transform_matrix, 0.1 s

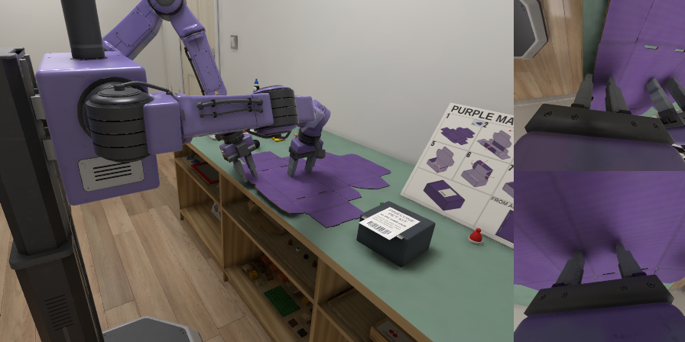R 620 23 818, 1 26 -97, -100 1 0, 60. L 440 47 830, 29 -18 -94, 95 -1 30, 27. Base. Camera 9 -788 1274, 44 80 -42, 88 -48 1
right matrix: -0.014 -1.000 0.007 0.620 -0.965 0.015 0.262 0.023 -0.262 -0.003 -0.965 0.818; gripper: 0.060
left matrix: 0.067 0.953 0.294 0.440 0.984 -0.015 -0.178 0.047 -0.165 0.301 -0.939 0.830; gripper: 0.027
base: 0.000 0.000 0.000

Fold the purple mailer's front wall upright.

right matrix: -0.013 -1.000 0.003 0.619 -0.966 0.013 0.259 0.023 -0.259 0.001 -0.966 0.810
left matrix: 0.067 0.952 0.298 0.453 0.984 -0.013 -0.178 0.047 -0.165 0.305 -0.938 0.846; gripper: 0.026
